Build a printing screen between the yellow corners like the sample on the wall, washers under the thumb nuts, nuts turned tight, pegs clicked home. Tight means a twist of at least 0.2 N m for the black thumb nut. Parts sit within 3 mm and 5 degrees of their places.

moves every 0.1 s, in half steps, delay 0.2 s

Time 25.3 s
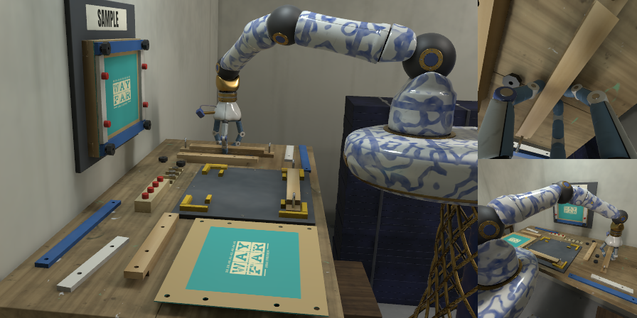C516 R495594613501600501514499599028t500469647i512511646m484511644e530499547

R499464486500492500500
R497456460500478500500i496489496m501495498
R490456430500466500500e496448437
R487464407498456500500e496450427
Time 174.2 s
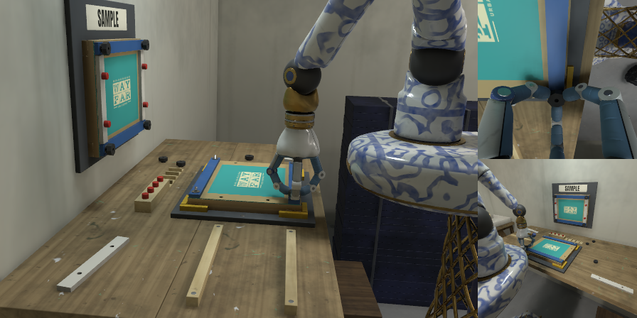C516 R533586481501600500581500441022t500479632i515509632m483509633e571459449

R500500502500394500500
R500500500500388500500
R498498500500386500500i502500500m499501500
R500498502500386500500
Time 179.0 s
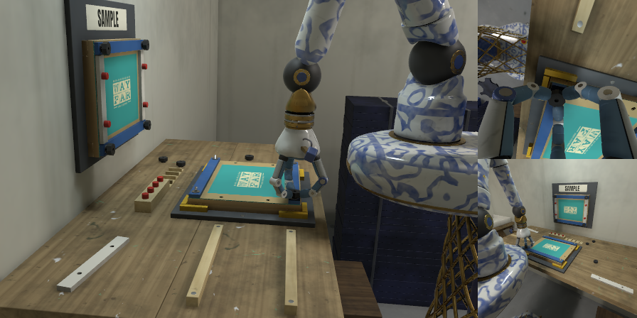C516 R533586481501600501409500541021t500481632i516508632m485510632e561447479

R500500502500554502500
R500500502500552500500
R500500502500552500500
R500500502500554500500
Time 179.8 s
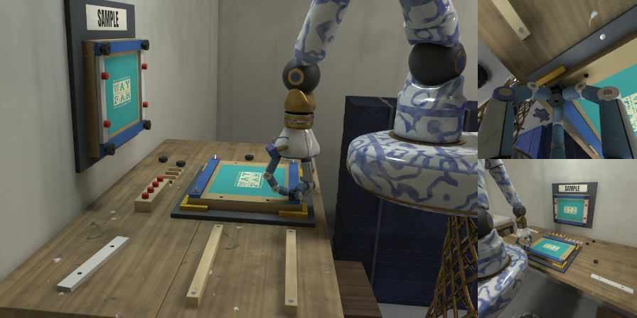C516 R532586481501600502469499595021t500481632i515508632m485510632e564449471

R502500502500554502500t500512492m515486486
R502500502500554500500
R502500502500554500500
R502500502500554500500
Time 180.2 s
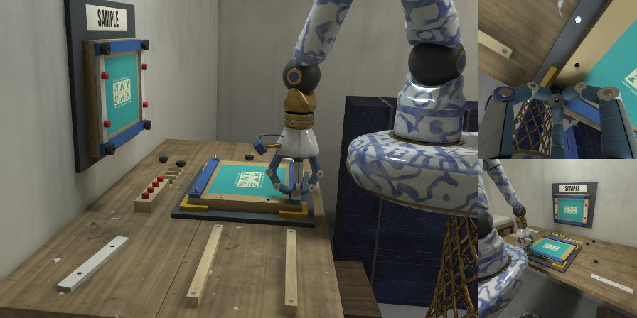C516 R533586482501600501510499600021t500481632i515508632m485510632e565449468

R502500502500554500500e508510473
R502500500502554500500
R502500500502554502500
R502500500500554502500
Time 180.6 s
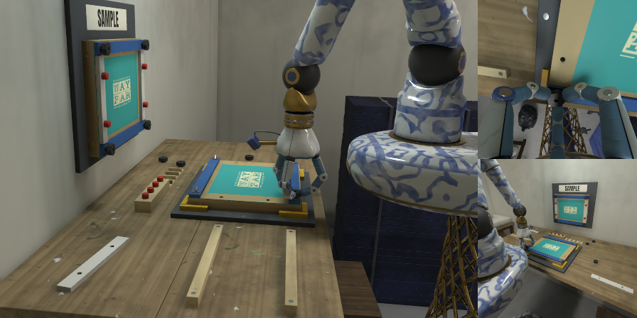C516 R533586482501600501549499587021t500481632i515508632m484510632e566451463

R502500500500554500500
R502500500500554500500
R500500500500554500500
R500500500500554500500i483495489m515485486
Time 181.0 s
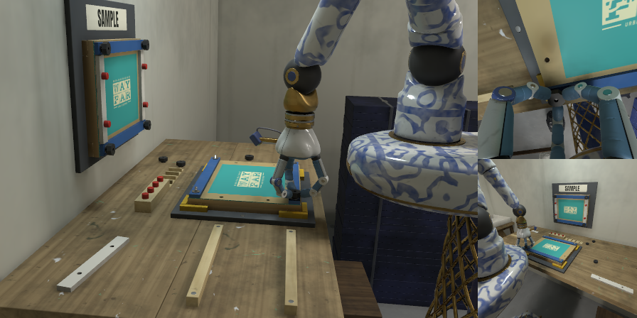C516 R533586482501600501580499560021t500481632i515508632m485510632e568453459

R500500500502552500500
R502500500502540500500
R500500500500526500500
R500500500500520500500
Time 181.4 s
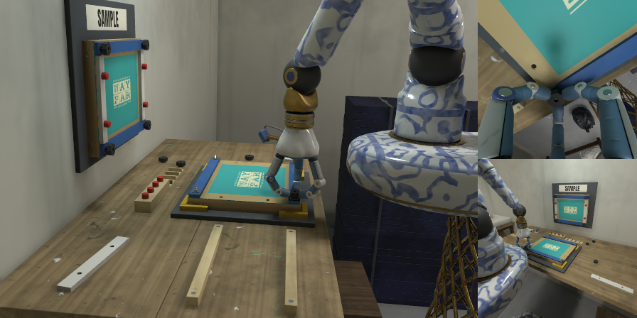C516 R533586482501600501596499529021t500481632i515508632m485510632e569455456

R500500500500498500500
hold
hold
hold
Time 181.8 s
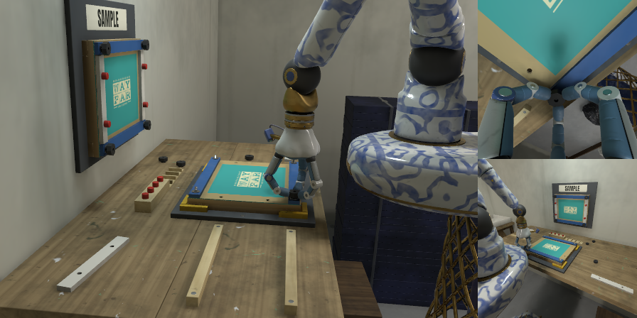C516 R533586481501600501599499513021t500481632i515508632m485510632e569455455

Ri483496489m514484486
R500500500500502500500
R500500500500520500500
R500500500500542500500
R500500500500536500500
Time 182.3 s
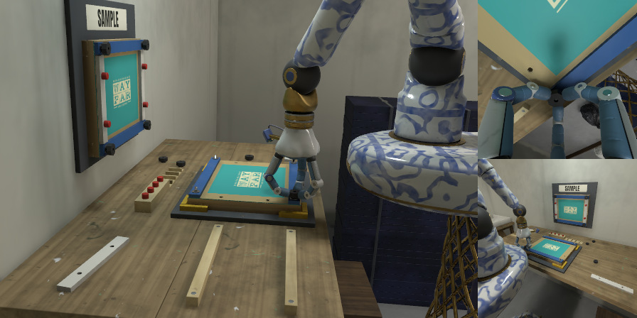C516 R533586481501600500599499513020t500481632i515508632m485510632e569455455

hold
hold
Rt500511493i486495492m512485488
Rt500505497i494499497m506494496
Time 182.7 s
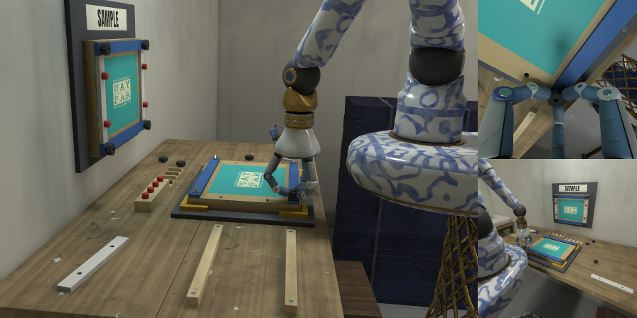C516 R533586481501600500600499494020t500481632i515508632m485510632e569456454

R500498500t500499500i500500501m500500501
Ri501501500m499501500
Rt500498500i501501500m498501500
Rt500498499i502501499m497501499
Rt500496499i504503499m495502499
Rt500495500i505504500m494502500
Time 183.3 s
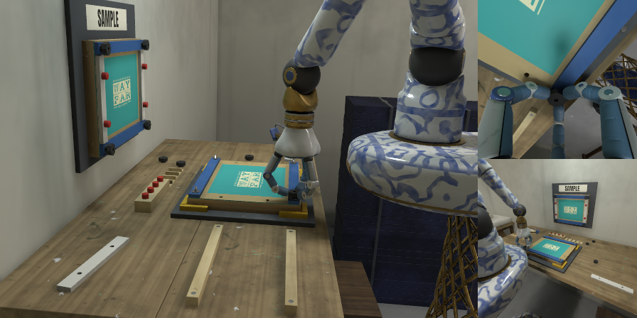C516 R533586481501600500600499494024t500479633i517509633m484512633e569456454

Rt500497500
Rt500499501
Rm499500500
hold
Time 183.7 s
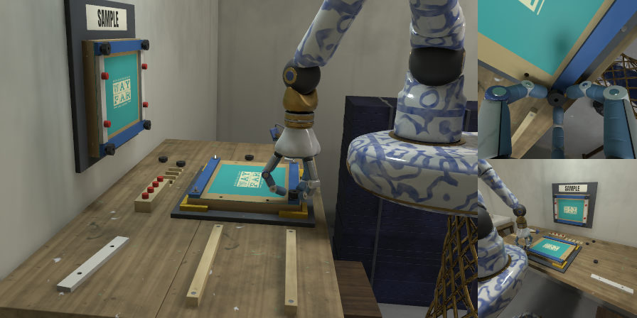C516 R533586481501600500600499494034t500474632i521512632m479514633e569456454

hold
Rm500499500
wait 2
R502480502
R502458502
R500452500
R500460500502502500500
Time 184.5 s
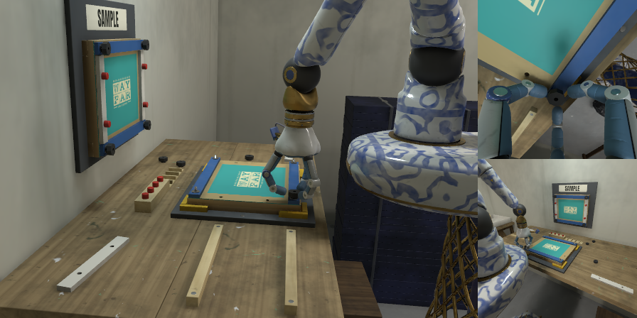C516 R533585481501600500600499494035t500474633i522513632m478513633e571455454

R500478500
R500492500500500500500
hold
hold
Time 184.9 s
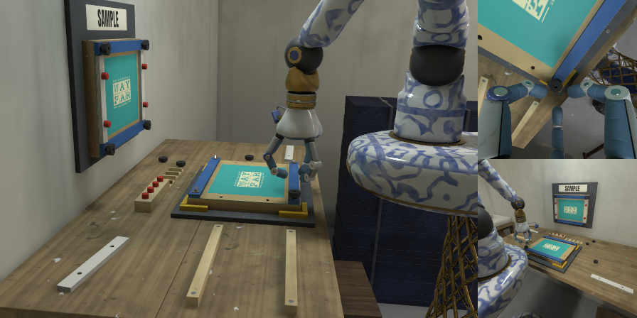C516 R533576481501600501600499493035t500474633i522513632m478513633e578450455

hold
B506500500
B516500500
B526500500
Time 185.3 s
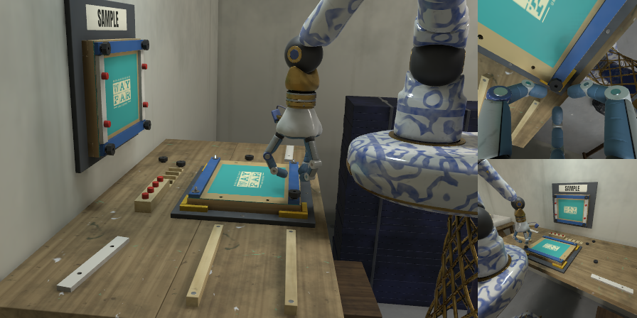C516 R533576481501600500600499493035t500474633i522513632m478513633e578450456

B533500500
B536500501
B536500501
B532500500
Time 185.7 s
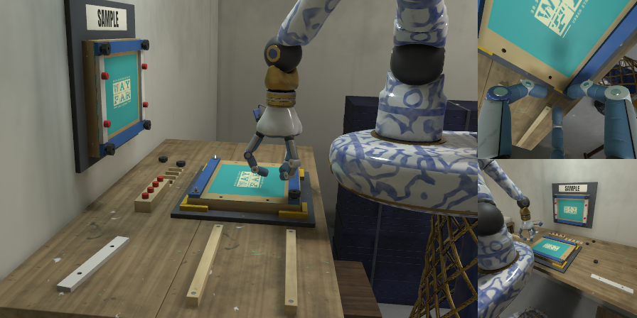C516 R523576483501600500600499493035t500474633i522513632m478513633e568450457

B525499500
B515499500
hold
hold
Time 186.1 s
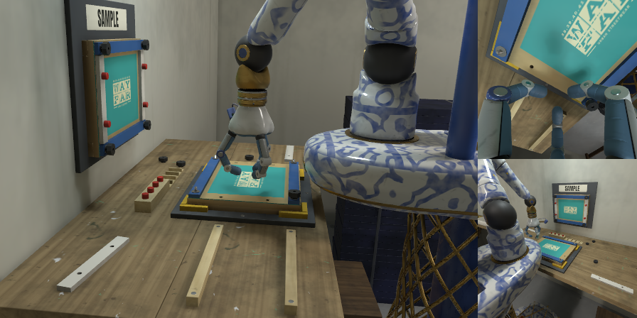C516 R508576484501600500600499493035t500474633i522513632m478513633e554450459

R502500500
hold
hold
hold
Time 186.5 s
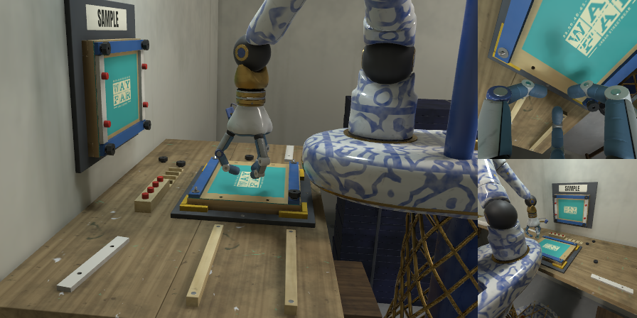C516 R508576484501600500600499493035t500474633i522513632m478513633e553450459

R490500521500486500500
R479502542500468500500
R466504565500452500500
R458506584500440500500
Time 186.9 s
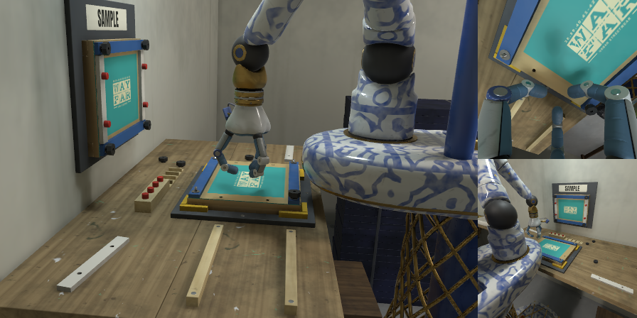C516 R507576487501600501600499501035t500474633i522513632m478513633e551450460

R454506593500432500500
R452506593500430500500
R452506593500430502500
R452508593500430502500
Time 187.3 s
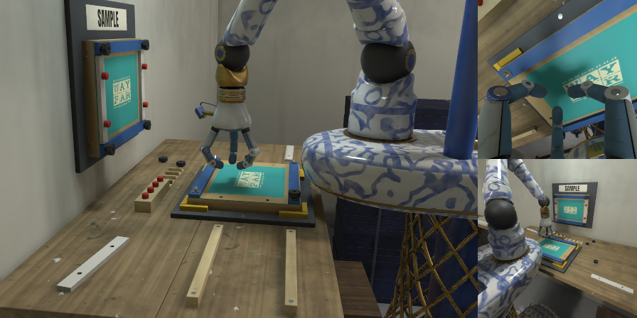C516 R498577505502600500589498546035t500474633i522513632m478513633e538451471

R452508595502430502500
R452508593502430502500
R452508593500430502500
R452510593500428500500
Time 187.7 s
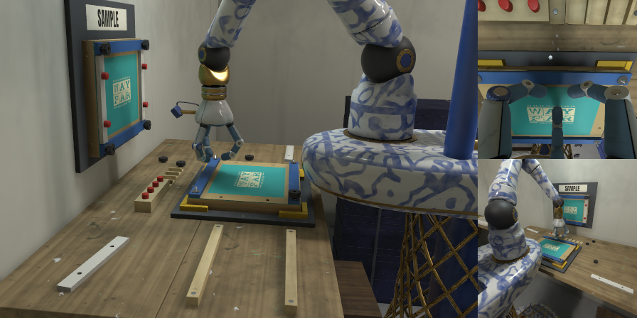C516 R487580526502600501553498585035t500474633i522513632m478513633e525454486

R452512593500430500500
R451512591500430502500
R453514591500430502500
R453516591500432502500
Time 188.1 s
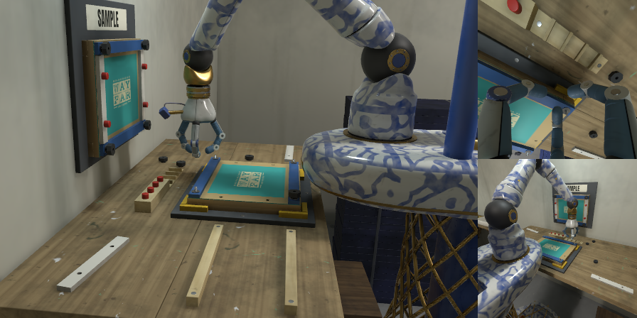C516 R478582544502600501509499600035t500474633i522513632m478513633e517460502

R454520586500434502500
R459524581500438502500
R471526560500454502500
R481524535500472502500
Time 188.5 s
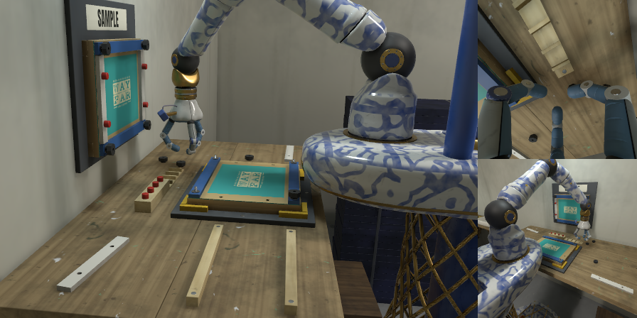C516 R467586566501600501453500588035t500474633i522513632m478513633e511470519

R491514514500488502500
hold
hold
hold
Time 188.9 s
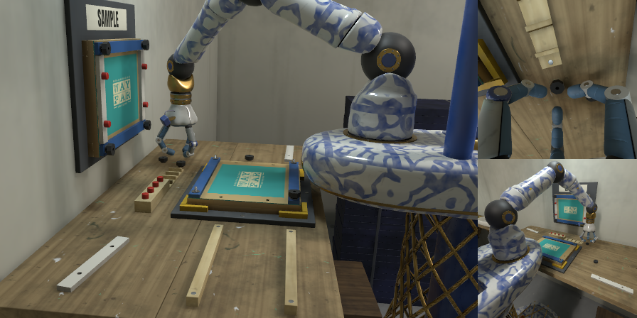C516 R463591572501600501438500578035t500474633i522513632m478513633e509477528

hold
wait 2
R498516498
R498532498
R498536498
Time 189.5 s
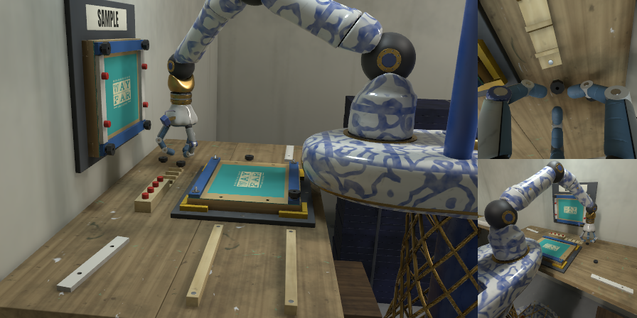C516 R463591572500600501438500578035t500474633i522513632m478513633e509477528

R500528500
R500514500
hold
hold
